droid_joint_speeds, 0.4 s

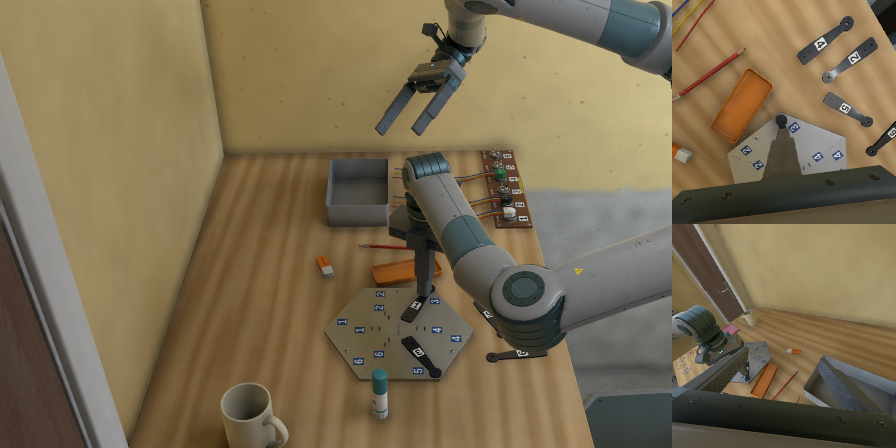R joints 116 -7 126 120 -70 -105 54, 610 -316 240, 61 62 -49, 48 -78 -40, 128. L joints 70 9 -78 89 -110 97 -48, 587 -43 37, 0 0 -100, -82 57 0, 0. Torso joints 693. Camera 738 1081 1008, 1 -81 -58, -100 2 -5

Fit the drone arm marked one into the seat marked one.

[0.00, 0.00, 0.00, 0.00, 0.00, 0.00, 0.00, 0.00, -0.03, 0.00, -0.02, -0.02, -0.03, -0.03, -0.01, 1.00, 0.000]
